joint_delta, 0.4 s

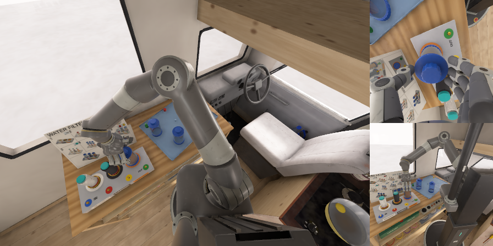R joints -29 46 51 103 -61 62 -105, 278 503 192, 0 0 -100, -99 -13 0, 80, tips 0 -53 176, 30 48 178, 0 50 178, -30 47 178. Torso joints 842. Base. Camera 10 154 898, 55 -2 -84, -5 -100 0

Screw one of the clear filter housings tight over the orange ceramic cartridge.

R482486473499529486668485t500509499i500496500m500495499r500496500 B500500500
